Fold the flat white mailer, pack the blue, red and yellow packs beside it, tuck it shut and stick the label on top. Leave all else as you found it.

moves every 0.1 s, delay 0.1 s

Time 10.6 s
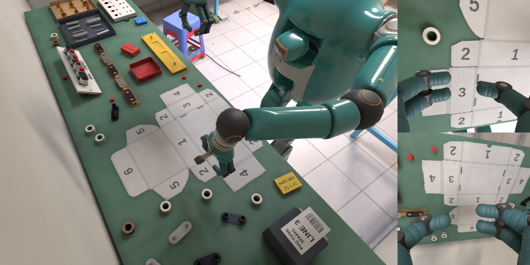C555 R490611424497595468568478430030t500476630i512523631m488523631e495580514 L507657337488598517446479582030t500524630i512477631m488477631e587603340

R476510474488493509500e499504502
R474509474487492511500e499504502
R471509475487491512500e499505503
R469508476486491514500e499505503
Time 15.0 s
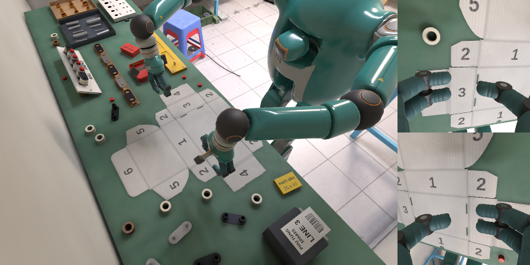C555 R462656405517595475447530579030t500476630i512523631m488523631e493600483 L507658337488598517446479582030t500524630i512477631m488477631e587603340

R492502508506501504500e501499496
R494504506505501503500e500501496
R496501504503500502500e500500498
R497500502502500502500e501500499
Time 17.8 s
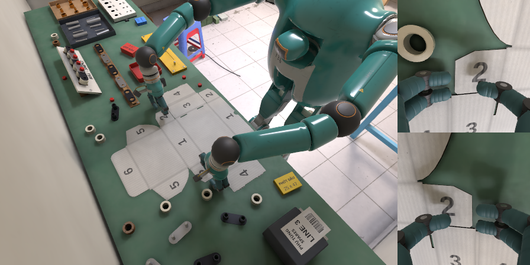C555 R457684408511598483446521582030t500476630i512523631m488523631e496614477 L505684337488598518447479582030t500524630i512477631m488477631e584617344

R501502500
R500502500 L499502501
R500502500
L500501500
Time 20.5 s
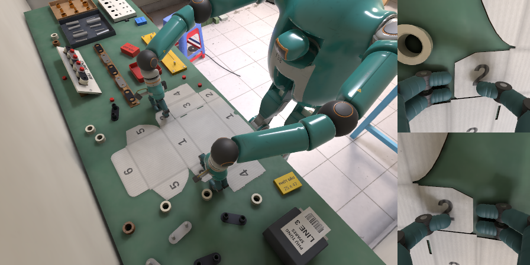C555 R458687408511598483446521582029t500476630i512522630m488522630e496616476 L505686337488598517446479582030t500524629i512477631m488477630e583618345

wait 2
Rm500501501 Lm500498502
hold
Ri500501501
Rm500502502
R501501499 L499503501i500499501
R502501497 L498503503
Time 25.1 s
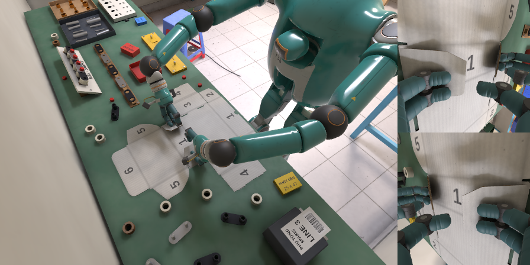C555 R475678383538573444459568561031t500476630i512524631m488523631e499624475 L489677363463574557460432562031t500524629i512477631m488477632e582626349

R500500501504500502500 L501500499496500498500
R498491504506500504500 L503491496494500496500
R494485509509500506500i500500501 L505485491491500494500
R492485513511500507500 L508484487488500492500m500501500
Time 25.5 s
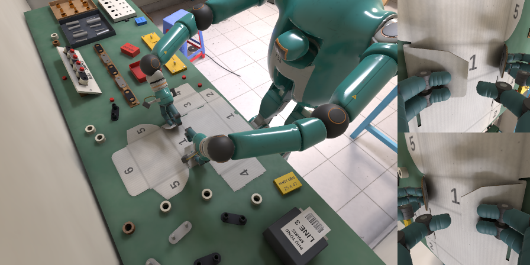C555 R474675385533580451456559567030t500476630i512524630m488523630e497620475 L490674360468581550456441567031t500524629i512477631m488476631e582622347

R491489515513500509500i500499500 L510489485487500491500i500500499
R489493516515500510500 L510493484486500491500
R491496512512500507500 L508496488489500493500
R496499506 L504499494495500496500
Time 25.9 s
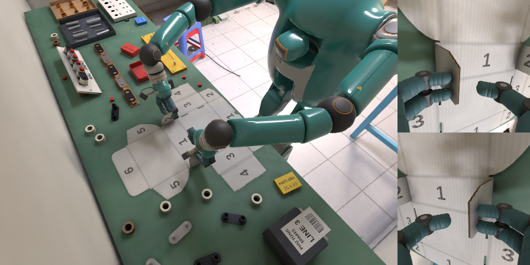C555 R469672392522592467449540576030t500476630i512523630m488523630e496612475 L494671354478592533450460577030t500524629i512477630m488477631e581614346

hold
hold
Li500500501
R500499500 L500500501t500504500i500496501m500496500
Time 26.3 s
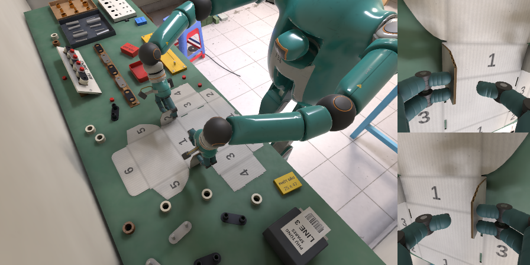C555 R469672392522592468449539577030t500476630i512523630m488523630e496612474 L495671353479592532449462577030t500524629i512477630m488477631e580614347

R500494501 L500498500t500510503i500488505m500488505
R500487502500501500500 L500495499t500513509i500480515m500480515
R504481507501505501500 L502490499499500500500t500520516
R510479512503510501500 L503486500499500499500t500516512
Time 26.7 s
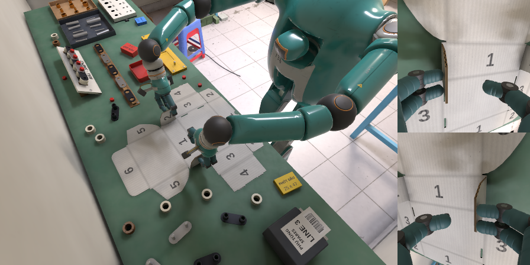C555 R470667394520592468451538579030t500476630i512523630m488523630e495609478 L495668353479592532449462577062t500538639i512459643m488459643e581612346

R519486518504517501500 L505484502497500497500i500493504m500493504
R529495521505523501500 L506484506496501495500
R536503523506527501500 L509487513494501492500i500497501m500497501
R540506522505529500500 L511491518491501490500
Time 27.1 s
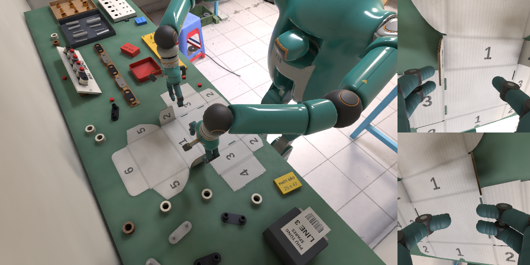C555 R480663402508595471478530593030t500476630i512523630m488523630e492602493 L498662356486596526447471580080t500549645i512452647m488452647e580607346

R544510521504530499500 L511496522489501489500t500501500
R545513519504530499500 L510501524490501488500
R547517517503530498500 L508507523491501489500
R547518515502530498500e500501496 L504512521493500492500
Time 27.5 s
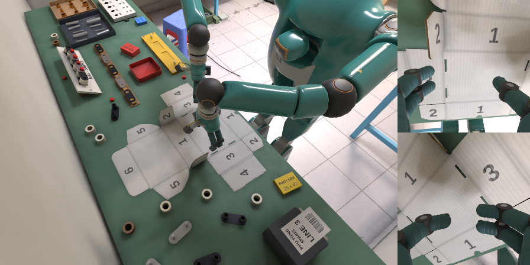C555 R499669411496597475521525595030t500476630i512523630m488523630e491600500 L503662365503599511445492583080t500549645i512452647m488452647e575604351

R548519514502530498500e500504490 L500516518495500495500
R547518514502530498500e501509485 L497519514498500497500
R541520513502526498500e501514483 L496521510
R532520510501521498500 L496520508
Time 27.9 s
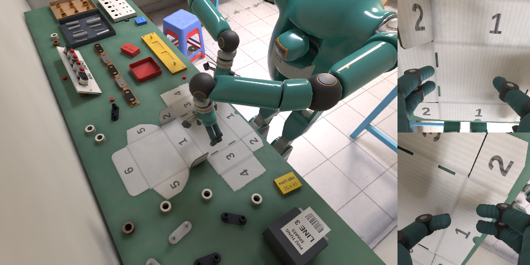C555 R518677418488598482558522578030t500476630i512523630m488523630e492604494 L502670372509599507445499583080t500549645i512452647m488452647e571607357

R520520506501514499500 L497519505
R509518502501507499500 L498515502
R503515501 L499514501
R501510500 L500513500
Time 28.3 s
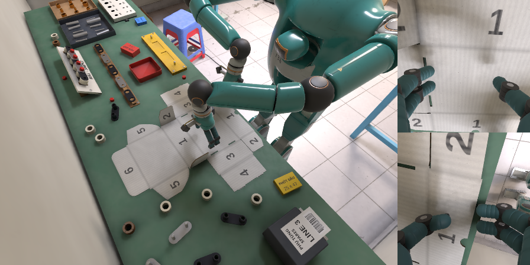C555 R524685419487598485569520570030t500476630i512523630m488523630e492610490 L501677373509599507445499583080t500549645i512452647m488452647e570611359

R500505500 L500511500499500500500
L500509500
L500506500
L500504500
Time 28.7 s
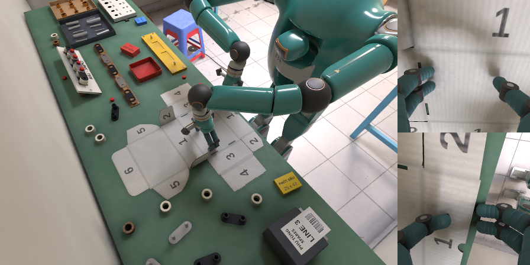C555 R524686419487598485569520570030t500476630i512523630m488523630e492611490 L501681373509599506445500583080t500549645i512452647m488452647e569613360

hold
hold
L500502500
L500505501
L501507501
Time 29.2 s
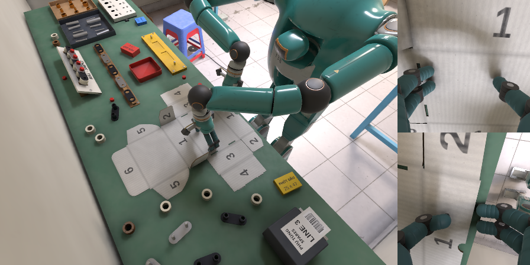C555 R524686420487598484569520570030t500476630i512523630m488523630e492611490 L501681373509599506445500583081t500549645i512451646m488452647e569613361

L501510500
L501511500
L501511500
Li500502502
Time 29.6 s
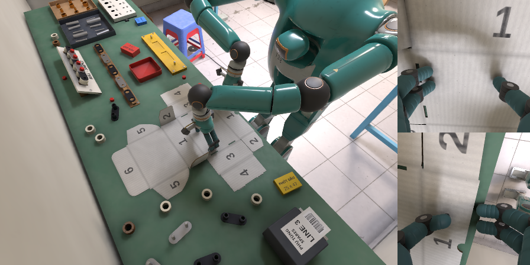C555 R524686420487598485569520570030t500476630i512523630m488523630e492611490 L501682373508600504445501583081t500549645i512450645m488452647e569613361

hold
Li500503502
hold
L502513500t500500501i500503503
R498500499 L502514500i500504503
R498501499
R498502499 L502515499
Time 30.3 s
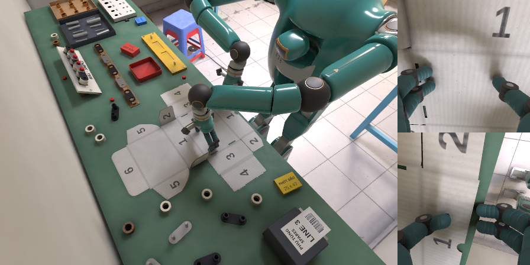C555 R524687420487598485569520570030t500476630i512523630m488523630e492611490 L501682373508600504445501583081t500549646i512450646m488452647e569613361

Li500505503
R498501498 L502516499
R498501498 Li500506503
Ri500501501
Ri500501502 L502516500
Li500506503
hold
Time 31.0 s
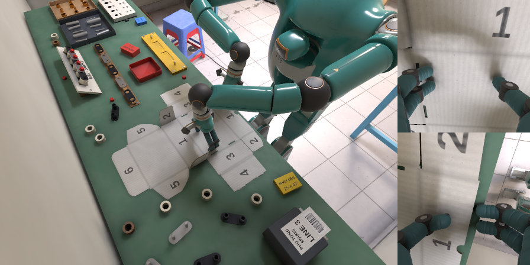C555 R524687420487598485569520570030t500476630i512522630m488523630e492612490 L501682373508600503445502583081t500549646i512450646m488452647e569613361

R496501497 Li500507503
R494501496 Lt500500499
R493501496i500502502
R493501496
R492502495500501501500 Li500508503
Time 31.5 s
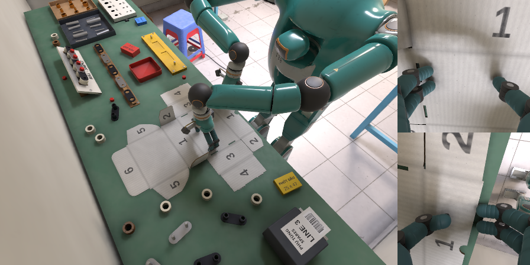C555 R523687419487598485569520570031t500476630i512524630m488523630e492611490 L501682373508600502445503583081t500549645i512451647m488452647e569613361

R492502495i500499502 Lt500500501
R499502500500500500500i500497502 Li500508502
Ri500495501 Lt500499501
Ri500495501
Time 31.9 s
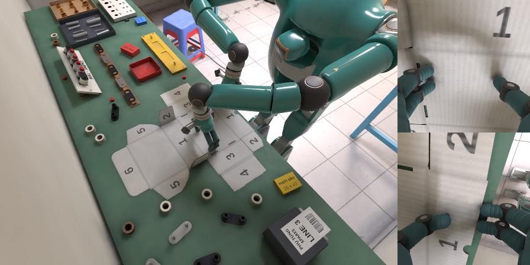C555 R523686419487598486569520570031t500476630i512525631m488523630e492611490 L501682373508600502445503583081t500550645i512451647m488452647e569613361

hold
Ri500497500
Ri500497500
R496503498499500501500
R494504496500500504500 Li500508502
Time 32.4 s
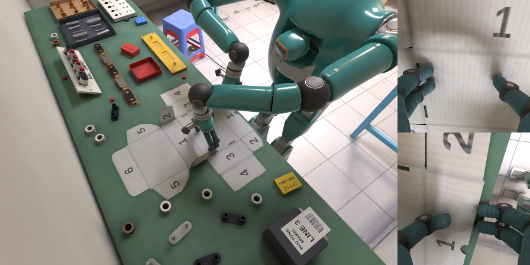C555 R523686419486598485569520570031t500476630i512524631m488523630e492611490 L501682373508600502445502583081t500550646i512451647m488452647e569613361

R493504495502501506500
R493504495504500506500i500496500 L502517500t500498501
R494503496506500507500i500494500 Lt500498500i500508501
R495502496509500510500
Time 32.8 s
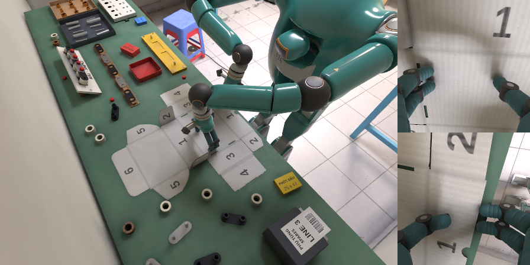C555 R523686418478597492568521571032t500476630i512526632m488523630e494611483 L501682373508600503445502583081t500550646i512451647m488452647e569613361

R495501497511501512500i500492499
R495500497511503512500 Li500509502
R494499498510506510500i500491497m500501502 L502517500504501499500
R493500498507512507500i500491496
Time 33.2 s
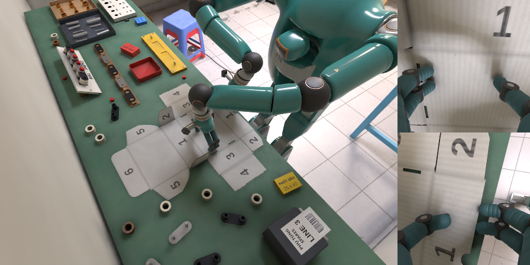C555 R522686419463593509568520571031t500476630i512526633m488522629e498610470 L501682373508600503444502583081t500550645i512452646m488452647e569613361

R493500499504517504500i500491495m500501502 Lt500497501
R492500499502519502500m500501502
R493499500499518503500i500492496 Li500509503
R496495501497511507500i500501500m500498501e501493495 Lt500497500
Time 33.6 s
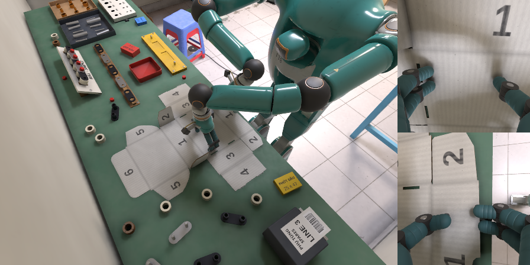C555 R520685419463591521583521552029t500476630i512517628m488527632e499612467 L501682373508600503444502583081t500550646i512452646m488452647e569613361

R498491500495504510500i500505502m500496500e502482492
R497488498492499511500m500495499e502477494 Lt500497500
R496487497491496509500i500504502m500493498e499481501
R494486496490495505500i500502501m500492497
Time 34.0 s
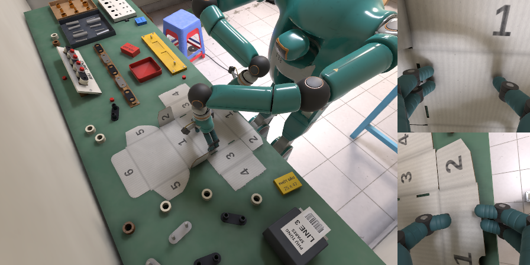C555 R519680420451586512579538549032t500476630i512522630m488529634e500604465 L501682373508600503444502583080t500549646i512452646m488452647e569613361

R491487494489495501500m500490496 L503518501
R489487492489496498500m500489495 Lt500497500
R487488490489497496500m500487494
R485490489489495495500m500486494
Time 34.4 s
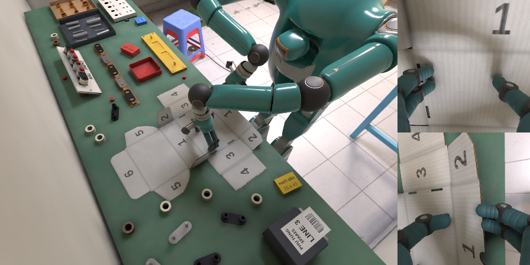C555 R517675418453588496577543548033t500476630i512523631m488529632e496600474 L501682373508600503445502583080t500549645i512452646m488452647e569613361

R482492487489494495500m500486494e490501531
R480494485489495496500m500486495 L503518501
R478497484491496497500m500486497
R478501483493496497500i500504504
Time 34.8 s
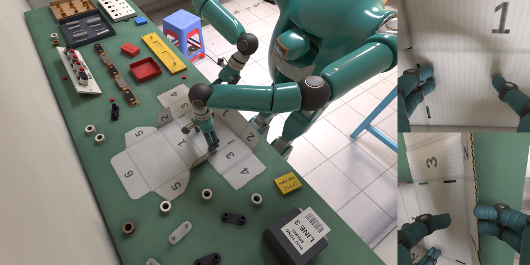C555 R511671414460590480575544548026t500476630i512517626m488522627e493599486 L501682373508600502445502583079t500548645i512452646m488452647e569613361

R478504484495497498500i500508506
R479506486497499500500i500511508m500494500
R481507487498500502500i500513509m500498501 Lt500498501
R482505488i500503501m500502504 Lt500499501i500510503
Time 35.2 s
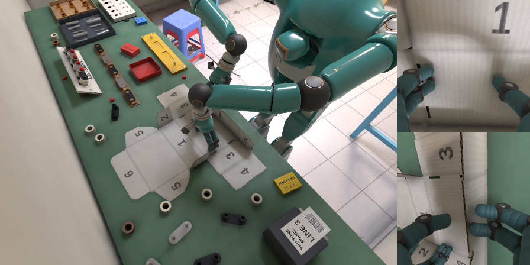C555 R503672408462589474574546548026t500476630i512525632m488513626e492601488 L501682373508600502445502583079t500549645i512452646m488452647e569613361

R484506490499500503500i500499499m500504504
R486506492498500504500i500497498m500506504 Li500510502
R488507494498500503500m500507504 L503518501
R491507496m500508504 Li500509502
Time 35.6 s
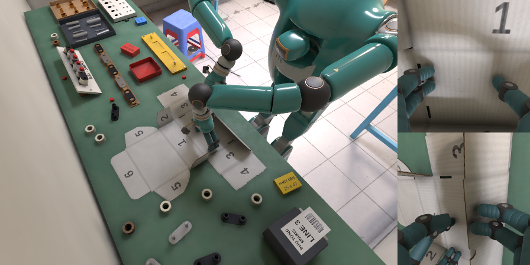C555 R498673405458586472572550547027t500476630i512524631m488517629e492603487 L501682373508600503445502583080t500549646i512452647m488452647e569613361

R496504498m500508504
R502501502502501497500m500507503 Lt500499500
R508499507504500494500m500508503e500492502
R511498513505500493500
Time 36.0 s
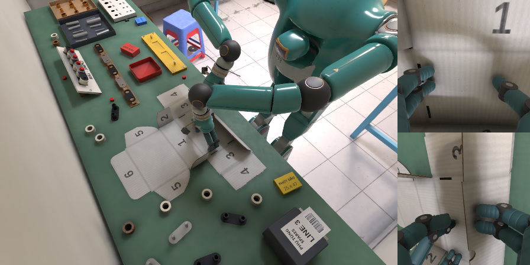C555 R499673406462589474574546548031t500476630i512523631m488524631e492602488 L501682373508600503445502583080t500549646i512452647m488452647e569613361

R511501519505500493500
R509506524505500492500m500500499
R505510528505500492500m500497499 Li500508502
R499512530505500493500m500497498 Lt500499500
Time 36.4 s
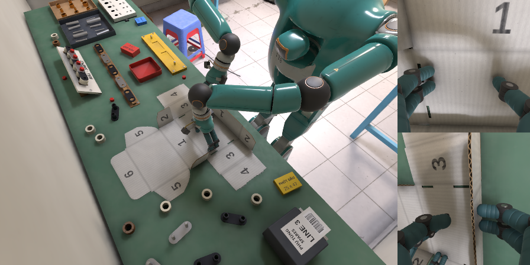C555 R504675417472594481579534551032t500476629i512523631m488526632e491601495 L501682373508600503445502583080t500549646i512452647m488452647e569613361

R493513530504500494500m500497499
R487512528503500496500
R485508522502499497500e501496523
R487504512502497497500 Lt500499500
